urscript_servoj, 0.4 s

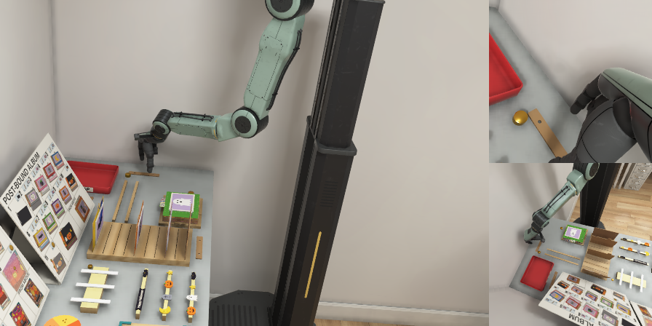R joints 31 5 74 -28 -50 49, 490 -310 52, 1 -1 -100, 40 -92 2, 51, tips 20 8 149, 20 105 150, 8 53 89, -13 48 80. Torso joints 822. Base. Camera 326 1595 1071, -10 -88 -46, -99 5 12
servoj([0.5347, 0.0805, 1.2887, -0.4897, -0.8660, 0.8527])
rq_move(142)
set_thumb([0.020, 0.008, 0.149])
set_index([0.020, 0.105, 0.150])
set_middle([0.008, 0.053, 0.089])
set_ring([-0.013, 0.048, 0.080])
set_torso([0.822])
set_base([0.000, 0.000, 0.0000])

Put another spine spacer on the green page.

servoj([0.4951, 0.1208, 1.2215, -0.5782, -0.9444, 1.0609])
rq_move(188)
set_thumb([0.022, 0.022, 0.130])
set_index([0.022, 0.087, 0.130])
set_middle([0.008, 0.052, 0.089])
